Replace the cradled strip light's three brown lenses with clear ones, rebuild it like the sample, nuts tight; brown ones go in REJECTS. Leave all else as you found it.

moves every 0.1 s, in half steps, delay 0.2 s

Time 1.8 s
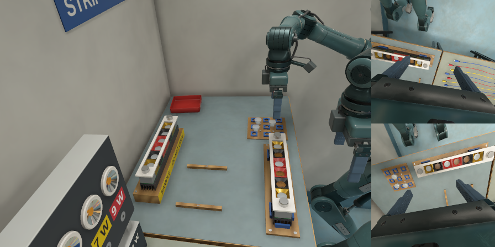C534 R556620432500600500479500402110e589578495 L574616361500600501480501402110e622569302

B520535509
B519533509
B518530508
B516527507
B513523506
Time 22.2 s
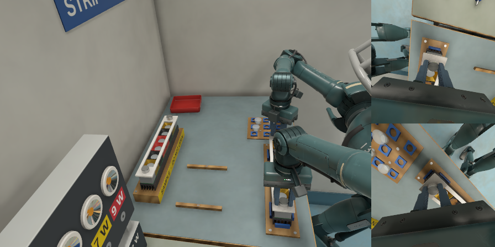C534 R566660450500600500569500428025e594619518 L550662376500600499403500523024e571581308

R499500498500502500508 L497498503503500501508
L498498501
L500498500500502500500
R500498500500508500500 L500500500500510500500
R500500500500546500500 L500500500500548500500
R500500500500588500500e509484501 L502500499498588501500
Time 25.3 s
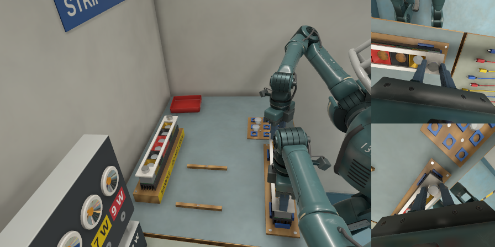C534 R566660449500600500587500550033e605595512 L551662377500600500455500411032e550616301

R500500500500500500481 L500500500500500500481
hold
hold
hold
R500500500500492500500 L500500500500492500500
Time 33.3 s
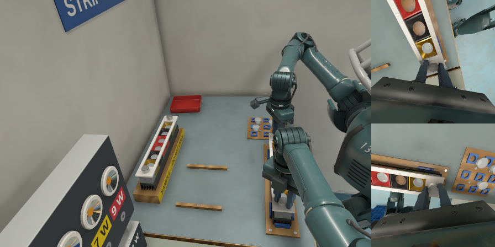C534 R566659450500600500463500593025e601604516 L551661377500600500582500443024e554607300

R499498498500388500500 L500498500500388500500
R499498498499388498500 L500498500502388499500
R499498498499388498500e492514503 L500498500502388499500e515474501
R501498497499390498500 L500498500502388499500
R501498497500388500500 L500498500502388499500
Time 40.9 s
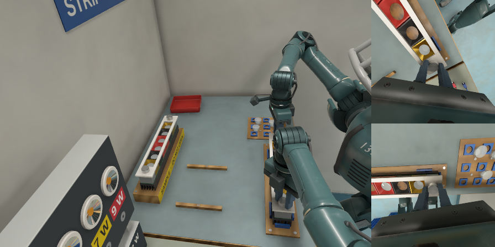C534 R566659450499600500493500600024e603601515 L551661377501600500560500420024e553610300

R499498498500388500500 L500498500500388500500
R499498498499388498500e491516503 L500498500500388500500e513474502
R499498498500388500500 L500498500500388500500
R501498497500388500500 L500498500500388500500
R501498497499388498500e491516503 L501498502502388499500e516472503
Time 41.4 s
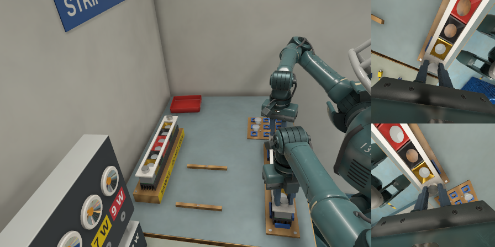C534 R566659450500600500411500545024e600607517 L550661377500600500599500512024e556604300

R501498497500388500500 L501498502502388499500
R501498497500388500500 L501498502501388497500
R499498498499388498500e492514501 L501498502501388497500e516472505
R502498499499388498500 L501498502502388499500
R502498499500388500500 L501496502502388499500
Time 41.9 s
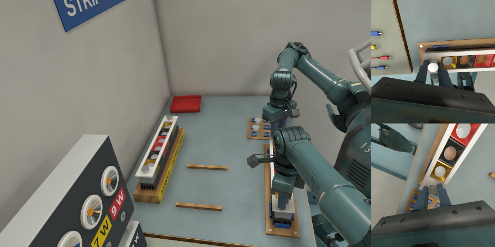C534 R566659450500600500422500437024e597613518 L550661376500600500530500595024e561596302

R502498499502388499500e491512499 L501496502502388499500e522470507
R502498499501388497500 L501496504502388499500
R502498499500388500500 L501496504502390499500
R502498499500388500500e491512499 L501496504502390499500e525466512
R502498499502388499500 L501496502502388499500
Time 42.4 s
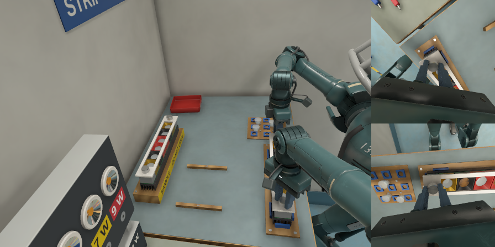C534 R566659450500600500515500401024e595617518 L550661376500600499433500574024e566588304

R502498499500412500500 L501496504502412499500
R500498500500456500500 L501496504502456499500
hold
hold
R500498500500502500510 L501496502502502499510
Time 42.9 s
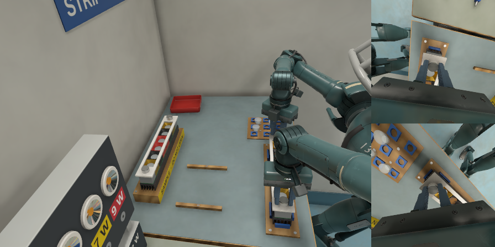C534 R566659450500600500569500428024e594620518 L550661376500600499402500522024e570582307

R500498500500502500509 L501496504500502500509
L501498502
hold
R502500499500506500500 L499500498502508499500
R502500499500544500500e506488500 L499500498500546500500
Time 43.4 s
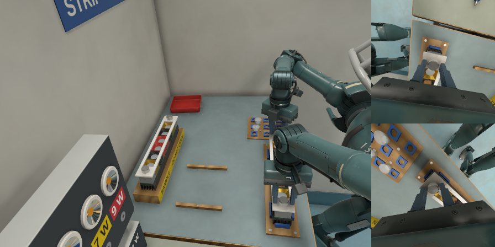C534 R566659450500600500568500427033e594619518 L550661377500600499403500523033e570582307

R500500500500586500500 L500500500501588502500
R500500500500608500500 L500502500501606502500
R500500500500612500500e508484499 L499502498500610500500e479530488
R500500500500610500500 L500500500498610501500
R500500500500610500500e508482497 L500500500499610503500
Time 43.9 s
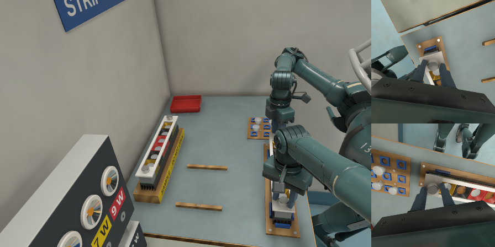C534 R566659450500600500501500400033e595616518 L550661376500600500444500583033e565589303

R500500500500610500500 L500500500500610500500
R500500500500610500500e510482499 L500500500500610500500
R500500500500610500500 L500500500500610500500
R500500500500610500500 L502500499500610500500e485524494
R500500500500610500500 L499500498500610500500
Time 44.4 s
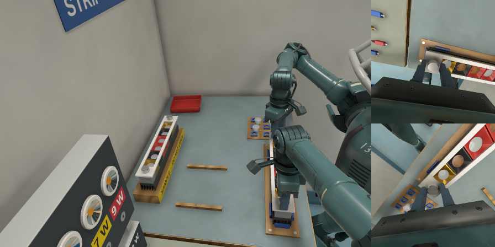C534 R566659450500600500415500447033e597612518 L551661377500600500541500591033e560597301

R500500500501612502500e512480498 L499502498501610502500
R500500500501612502500 L500502500501610502500
R500498500500610500500 L500500500500610500500e487520500
R500500500500610500500 L500500500498612501500
R500500500501610502500e511478494 L500500500500612500500
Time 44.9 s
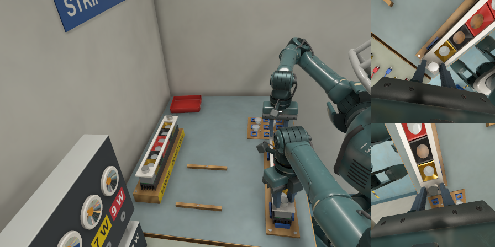C534 R566659450500600500411500545033e600607517 L551661377500600500599500512033e556604300

R500500500501610502500 L500500500500610500500
R499500498500610500500 L500500500500610500500e490520501
R500500500500610500500 L500500500500610500500
R500500500500610500500e512476492 L500500500500610500500
R500500500500610500500 L500502500500610500500
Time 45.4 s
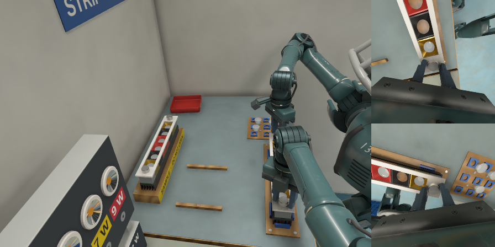C534 R566659450500600500482500598033e602603516 L551661377500600500569500427033e553609300

R500498500501610502500 L500502500500610500500e491518503
R500500500501610502500 L500500500498610501500
R500500500500610500500e513474487 L500498500498612501500
R500500500500610500500 L500502500500612500500
R500500500500612500500 L500502500500610500500e494518500
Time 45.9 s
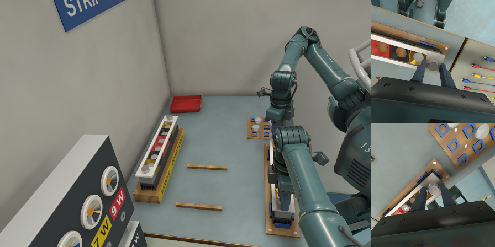C534 R566659450500600500581500558033e605596513 L551661377500600499464500407033e550615302

R502500499500610500500 L500500500500610500500
R500500500501602502500e513472483 L500498500500602500500
R500500500500564500500 L500500500500564500500
R500500500500524500500 L500500500500524500500
hold
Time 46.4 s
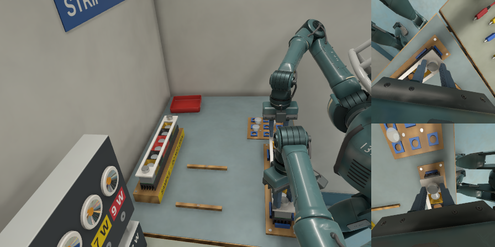C534 R566659449500600500596500473033e609589509 L551661377500600500405500469033e548620302

R500500500500500500481 L500500500500500500481
hold
hold
hold
R500500500500492500500 L499500498500492500500
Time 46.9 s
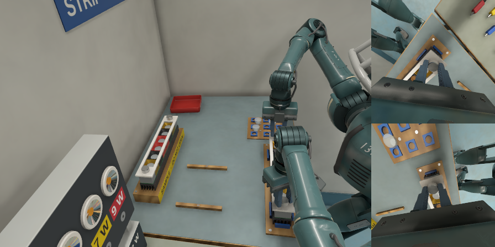C534 R566659450500600500596500471025e609589509 L551661377500600500404500471025e548620302

R500500500500454500500 L499500498500454500500
R500500500500414500500 L499500498498412501500e507480496
R500498500500394500500 L499500498500392500500
R500498500500390500500 L499500498500388500500
R498498501500390500500e489522510 L499500498500388500500e509476497
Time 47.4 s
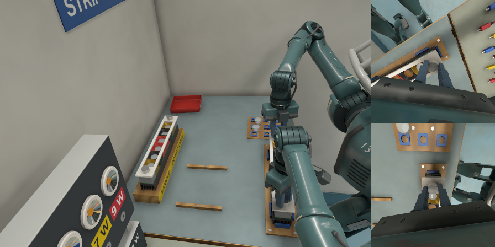C534 R566659450500600500597500524024e607593512 L551661377500600500432500427024e549618302

R500498500500390500500 L499500498500388500500
R500498500500390500500 L499500498500388500500
R500498500499388498500 L499500498500388500500e511476496
R499498498499388498500 L499500498500388500500
R499498498500390500500e491516503 L499500498500390500500
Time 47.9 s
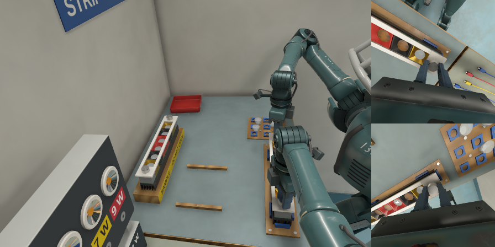C534 R566659450500600500530500595024e603600515 L551661377500600500528500404024e552612301

R499498498500390500500 L499498498500390500500
R499498498500390500500 L500498500500390500500e514474497
R500498500500390500500 L500498500500388500500
R499498498500390500500e491516503 L500498500502388499500
R499498498500390500500 L500498500502390499500
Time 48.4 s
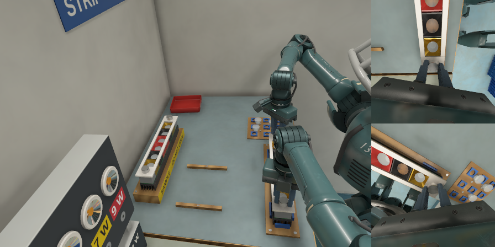C534 R566659450500600500434500575024e601606517 L551661377500600500597500474024e555606300

R499498498500388500500 L500498500500390500500e515472501
R501498497500388500500 L500498500500390500500
R501498497500390500500e492512501 L500498500500390500500
R499498498500390500500 L500498500500390500500
R499498498500390500500 L500498500502390499500e518472502
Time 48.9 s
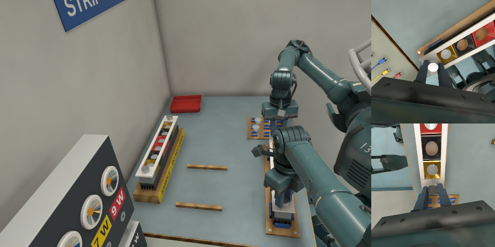C534 R566659450500600500400500492024e599610517 L550661376500600500579500561024e558601301

R501498497500390500500 L500498500502390499500
R502498499500388500500e494512500 L500496500502388499500
R502498499501388497500 L500498500499388498500
R502498499501390497500 L500496500499390498500e523468511
R500498500500390500500 L501496502500390500500
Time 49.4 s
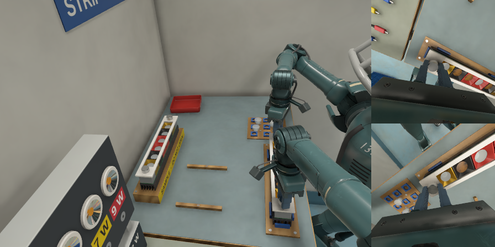C534 R566658450500600500456499410024e597614518 L550660376500600501488499599024e562594301

R500498500500388500500e494512500 L501496502500390500500
R501496502500388500500 L501496502502390499500
R500496500502398499500 L500496500502396499500
R500498500500436500500 L502498499499434498500
R500500500500476500500
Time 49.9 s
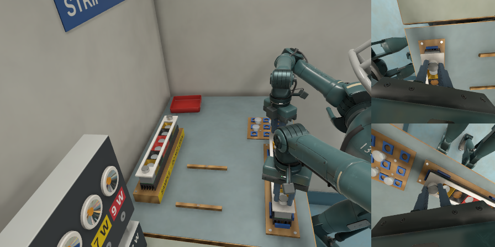C534 R566657450500600500560500420024e594619518 L550659376499600500406499533024e570584305

L500500500500496500500
hold
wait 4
R500502500
hold
hold
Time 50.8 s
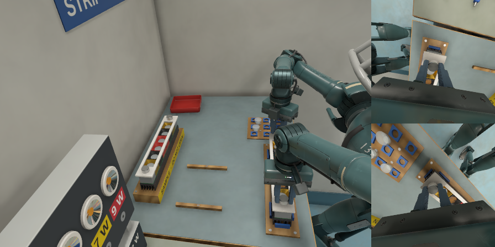C534 R566657450500600500569500427024e593619518 L550659376500600500403500522024e570583306

hold
R500496500 L500494500
R500492500 L500490500
R500492500
hold
hold
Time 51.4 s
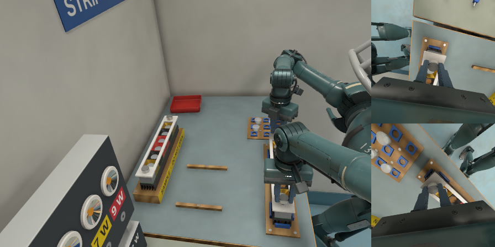C534 R566657450500600500569500427024e593619518 L550658376500600500403500522024e571583305

hold
hold
R496488499500522500500 L493486504
R490480501500548500500e502478495 L479476507
R474484505500572500500e500478494 L448484514
R456494509500588500500e496486493 L419502517
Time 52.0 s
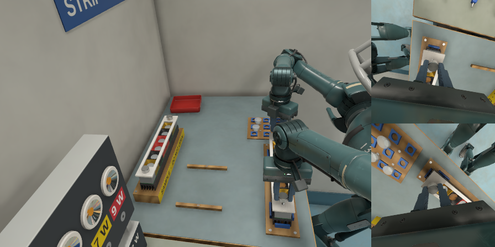C534 R566655450500600500560500420024e593618517 L549656377500600500403500522024e571583306

R445502512500594500500e490490489 L407524519
R443506513500596500500e490492491 L415542518
R445510512500596500500e491492492 L441568512501498502500
R449514511501596502500 L465588508
R456522509501596502500 L482590504
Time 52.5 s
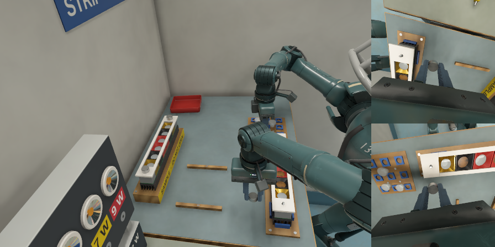C534 R552654453501600500472500404024e591614515 L528664382500600500402500522024e559588315

R467532507501596502500 L492578501
R477542506501596502500e495502498 L497552499
R484548503500596500500e498502501 L500530500
R491552503500596500500e499508503
R492558503501594502500e499510503 L500504500498500501500
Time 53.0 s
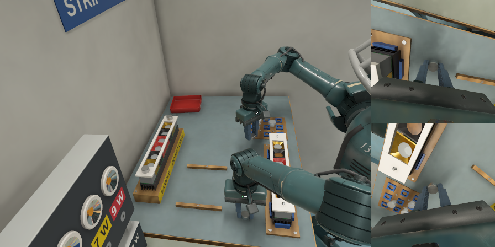C534 R543664454500600500408500462024e589614514 L526681382500600501402500522024e553594318

R496560501501576502500
R498558501500552500500
R500544500498528501500
R500526500
R500512500
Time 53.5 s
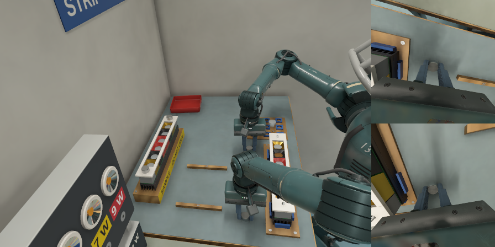C534 R542679455500600500402500521024e588618514 L526682382500600500402500522024e553594319

hold
hold
R500504500502500499514 L500500500500500500514
hold
L500500500
hold
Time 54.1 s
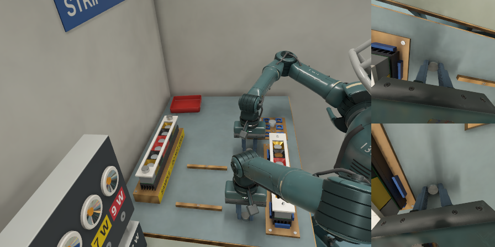C534 R542680455500600500402500522036e588619514 L526682382499600500402500522033e553594319

hold
R500500500
R500494500498510501500 L500490500
R500482500500526500500 L500472500
R500464500500550500500 L500446500e519476494
R499446498500576500500 L502418499e527470491
